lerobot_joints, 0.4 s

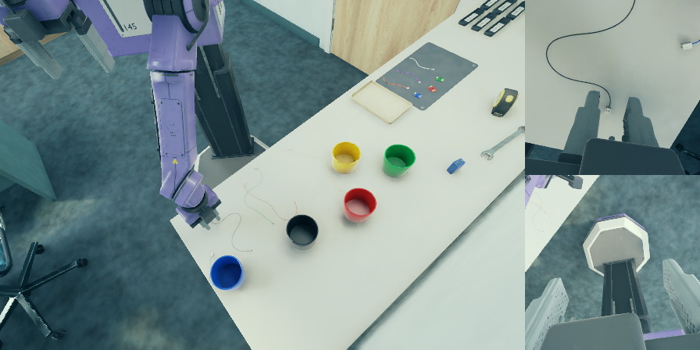R joints 148 19 63 97 111 102 -151, 411 -32 448, 0 0 -100, 0 -100 0, 94. L joints 109 -17 5 71 13 -42 70, 558 99 36, 1 0 -100, 69 -73 1, 26. Torso joints 817. Camera 837 334 735, -50 -11 -86, 1 99 -13
{"right_j1.pos": 147.7, "right_j2.pos": 19.1, "right_j3.pos": 62.6, "right_j4.pos": 96.6, "right_j5.pos": 111.1, "right_j6.pos": 102.2, "right_j7.pos": -150.8, "right_grip.pos": 100, "left_j1.pos": 109.1, "left_j2.pos": -16.5, "left_j3.pos": 4.6, "left_j4.pos": 71.5, "left_j5.pos": 12.5, "left_j6.pos": -42.4, "left_j7.pos": 70.3, "left_grip.pos": 27, "t1.pos": 816.7}

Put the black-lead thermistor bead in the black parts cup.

{"right_j1.pos": 147.8, "right_j2.pos": 19.2, "right_j3.pos": 62.6, "right_j4.pos": 96.7, "right_j5.pos": 111.1, "right_j6.pos": 102.2, "right_j7.pos": -150.7, "right_grip.pos": 100, "left_j1.pos": 109.4, "left_j2.pos": -16.8, "left_j3.pos": 5.8, "left_j4.pos": 73.3, "left_j5.pos": 10.4, "left_j6.pos": -40.4, "left_j7.pos": 75.2, "left_grip.pos": 27, "t1.pos": 816.6}
